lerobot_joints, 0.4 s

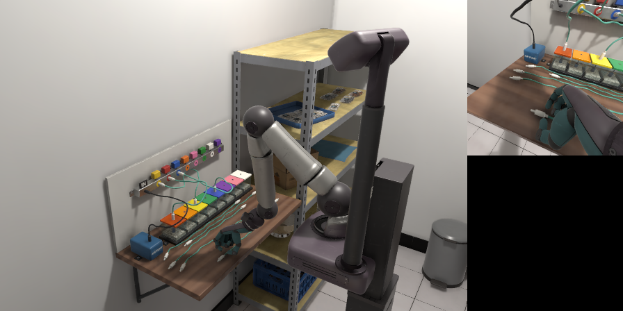R joints -12 49 -11 135 -33 -52 49, 416 116 882, -1 47 -88, 100 1 0, 12, tips 17 28 106, 17 66 108, 6 44 74, -10 40 66, -22 39 60. Torso joints 760. Base. Camera -328 1153 1854, 51 -76 -41, -83 -56 0
{"j1.pos": -12.3, "j2.pos": 49.2, "j3.pos": -11.0, "j4.pos": 134.8, "j5.pos": -32.5, "j6.pos": -52.3, "j7.pos": 48.6, "grip.pos": 12, "thumb_x.pos": 17.0, "thumb_y.pos": 28.2, "thumb_z.pos": 106.3, "index_x.pos": 17.4, "index_y.pos": 65.6, "index_z.pos": 107.9, "middle_x.pos": 5.9, "middle_y.pos": 43.7, "middle_z.pos": 74.3, "ring_x.pos": -9.8, "ring_y.pos": 40.3, "ring_z.pos": 66.1, "little_x.pos": -21.6, "little_y.pos": 39.2, "little_z.pos": 59.6, "t1.pos": 760.3, "forward.pos": 0.0, "left.pos": 0.0, "turn_left.pos": 0.0}

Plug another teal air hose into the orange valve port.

{"j1.pos": -13.3, "j2.pos": 55.3, "j3.pos": -9.6, "j4.pos": 131.2, "j5.pos": -28.8, "j6.pos": -54.4, "j7.pos": 47.2, "grip.pos": 12, "thumb_x.pos": 17.0, "thumb_y.pos": 28.0, "thumb_z.pos": 106.4, "index_x.pos": 16.9, "index_y.pos": 65.4, "index_z.pos": 107.7, "middle_x.pos": 6.3, "middle_y.pos": 43.8, "middle_z.pos": 74.2, "ring_x.pos": -9.6, "ring_y.pos": 40.4, "ring_z.pos": 66.3, "little_x.pos": -20.5, "little_y.pos": 39.2, "little_z.pos": 59.8, "t1.pos": 760.3, "forward.pos": 0.0, "left.pos": 0.0, "turn_left.pos": 0.0}
